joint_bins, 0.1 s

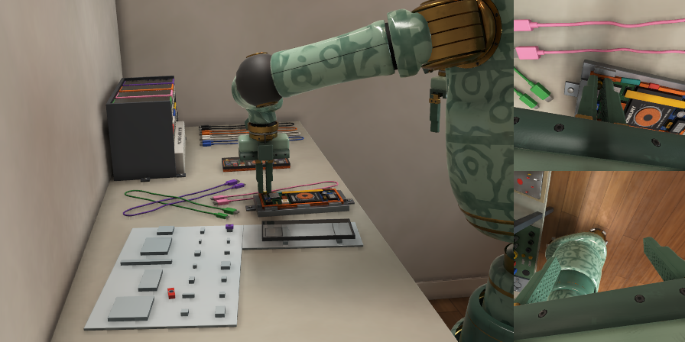R joints 102 61 -110 128 -126 91 -139, 379 -255 890, -1 0 -100, 0 -100 0, 110. L joints 82 37 -94 81 104 -88 37, 542 226 799, 0 0 -100, -57 -82 0, 7. Torso joints 296. Base. Camera -504 1121 1285, 73 -61 -31, -65 -76 -3

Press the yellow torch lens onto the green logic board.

128 128 128 128 128 128 128 255 128 128 128 128 128 128 128 11 128 128 128 128
